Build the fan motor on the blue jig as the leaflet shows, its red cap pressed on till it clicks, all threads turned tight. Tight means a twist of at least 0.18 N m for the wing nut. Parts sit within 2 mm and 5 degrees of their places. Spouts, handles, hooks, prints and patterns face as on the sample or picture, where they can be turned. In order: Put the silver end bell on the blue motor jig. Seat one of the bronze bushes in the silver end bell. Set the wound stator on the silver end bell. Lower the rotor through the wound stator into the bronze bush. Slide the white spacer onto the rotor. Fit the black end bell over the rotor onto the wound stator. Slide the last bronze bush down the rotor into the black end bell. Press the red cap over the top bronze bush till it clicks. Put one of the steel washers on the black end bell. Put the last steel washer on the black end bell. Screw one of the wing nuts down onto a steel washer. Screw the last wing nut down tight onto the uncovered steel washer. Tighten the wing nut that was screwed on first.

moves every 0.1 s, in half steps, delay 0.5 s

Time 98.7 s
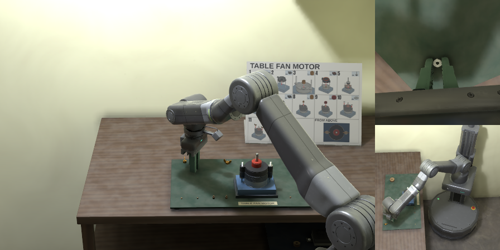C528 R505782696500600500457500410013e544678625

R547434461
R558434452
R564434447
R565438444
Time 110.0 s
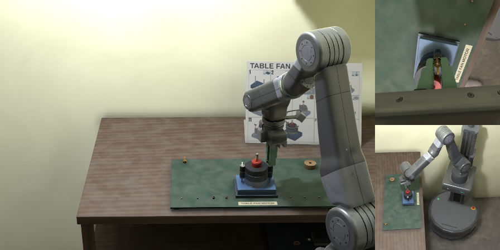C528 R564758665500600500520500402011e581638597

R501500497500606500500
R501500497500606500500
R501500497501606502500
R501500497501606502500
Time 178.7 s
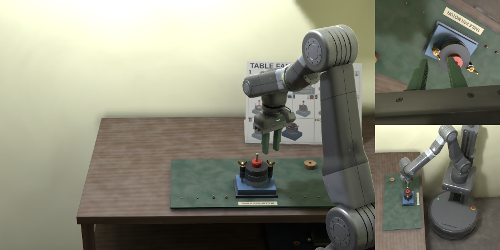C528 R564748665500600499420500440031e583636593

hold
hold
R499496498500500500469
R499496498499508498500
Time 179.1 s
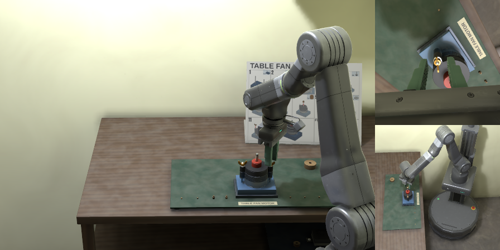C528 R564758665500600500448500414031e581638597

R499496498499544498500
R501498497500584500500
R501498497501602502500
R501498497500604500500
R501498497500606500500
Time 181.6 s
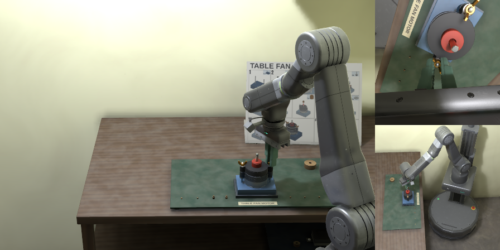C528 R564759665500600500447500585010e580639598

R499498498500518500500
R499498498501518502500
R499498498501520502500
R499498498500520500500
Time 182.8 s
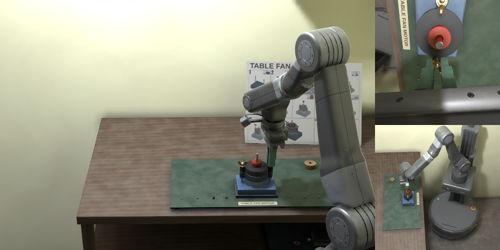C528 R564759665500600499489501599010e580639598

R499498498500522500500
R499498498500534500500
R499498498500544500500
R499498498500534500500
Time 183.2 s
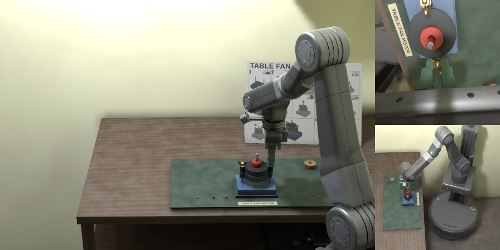C528 R564759665500600500510500599010e581639598

hold
hold
R499498498502504499521
hold
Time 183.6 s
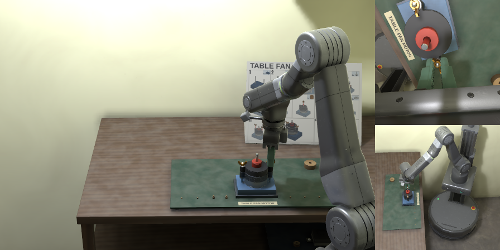C528 R564759665500600500527500596010e580639598

R499498498500502500500
hold
hold
hold
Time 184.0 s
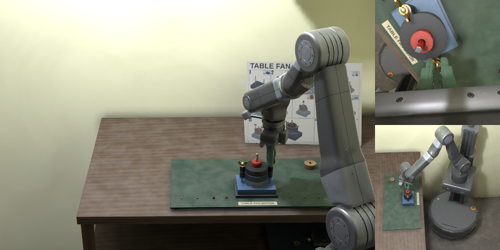C528 R564759665500600499540500592010e580639598

hold
hold
R501482497
R501464497501500502505
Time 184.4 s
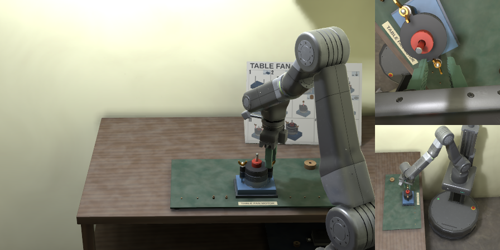C528 R564759665500600500540500591031e580639598

R496450497
R491442496500500500530
R474428494
R461418492500500500539
R456420490
R458430489
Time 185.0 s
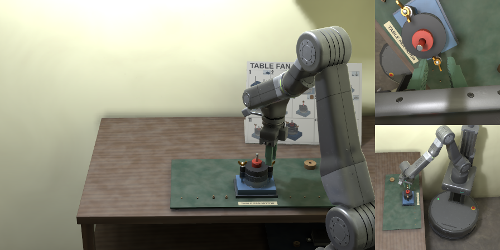C528 R564755665500600500541500591031e582638596

R461446492
R469462494
R482482496
R489496497
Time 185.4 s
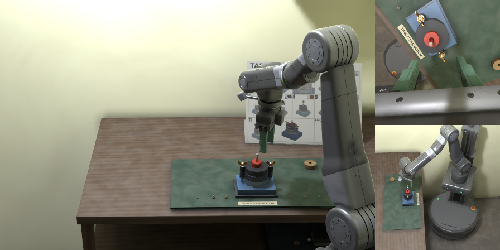C528 R559741665500600500541500591071e583634589

hold
hold
R501500497
hold
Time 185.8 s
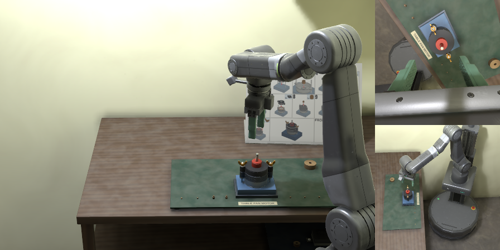C528 R551728663500600500541500591070e583633584

hold
hold
hold
hold
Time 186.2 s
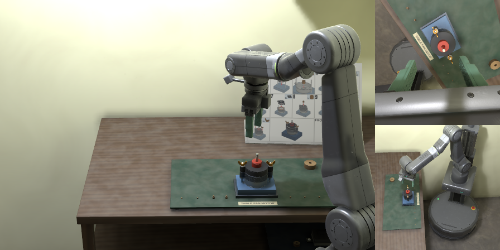C528 R549728663500600500541500591070e583633584

hold
hold
hold
hold
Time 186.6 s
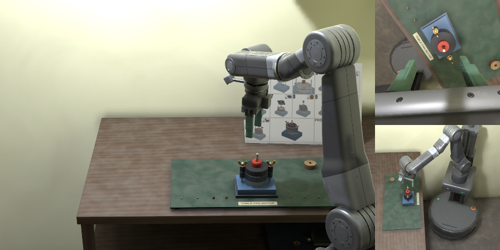C528 R549728663500600500541500591070e583633584

hold
hold
hold
hold
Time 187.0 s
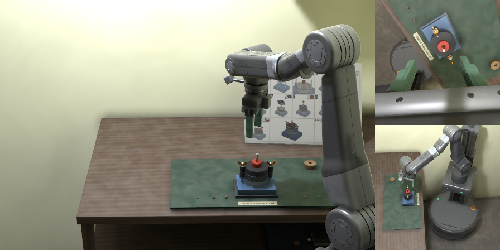C528 R549728663500600500541500591070e583633584

done
